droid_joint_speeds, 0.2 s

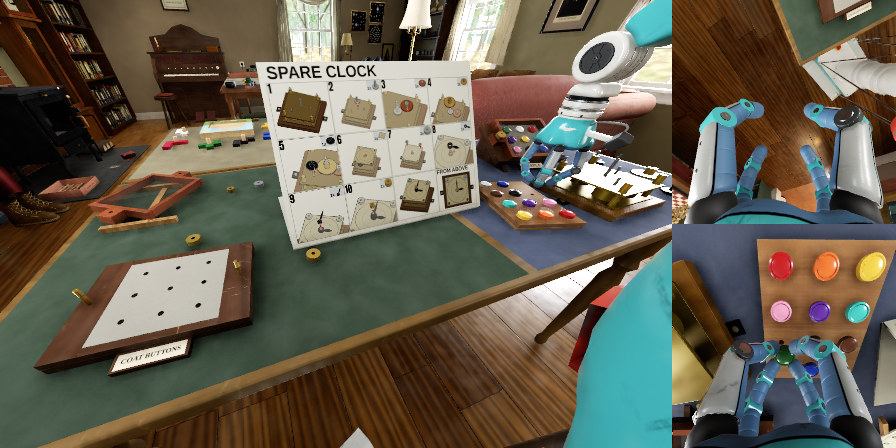R joints 32 109 -80 90 117 -45 -32, 238 -682 53, -1 0 -100, 98 20 -1, 18, tips 0 -16 123, 17 0 123, 0 16 122, -15 0 123. L joints 83 85 -55 116 -69 103 -36, 375 333 335, 0 0 -100, 0 -100 0, 61, tips 0 37 123, 37 0 123, 0 -37 123, -37 0 123. Torso joints 444. Base. Head -37 37. Camera 146 -53 271, 64 -48 -60, -60 -80 0

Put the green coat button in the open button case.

[0.05, 0.41, 0.17, 0.76, -0.30, -0.06, 0.53, 0.98, 0.000, 0.010, -0.008, -0.015, 0.000, -0.010, 0.000, -0.015, -0.011, 0.013, 0.000, -0.011, 0.01, -0.02, 0.00, -0.01, 0.00, 0.01, 0.01, 0.51, 0.000, 0.000, 0.000, 0.000, 0.000, 0.000, 0.000, 0.000, 0.000, 0.000, 0.000, 0.000, 0.000, 0.000, 0.000, 0.00, 0.00, 0.00]
